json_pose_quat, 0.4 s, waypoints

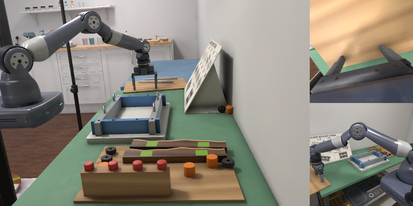R 501 478 20, 0 0 -100, 99 13 0, 110. Base. Camera 725 -1049 379, -11 95 -28, 99 10 -7
{"arm": {"position": [0.501, 0.478, 0.020], "rotation": [0.000, -0.660, -0.751, 0.000], "gripper": 0.110}, "base": [0.000, 0.000, 0.000]}

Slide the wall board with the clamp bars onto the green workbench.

{"arm": {"position": [0.477, 0.478, 0.015], "rotation": [0.002, -0.667, -0.745, -0.001]}}
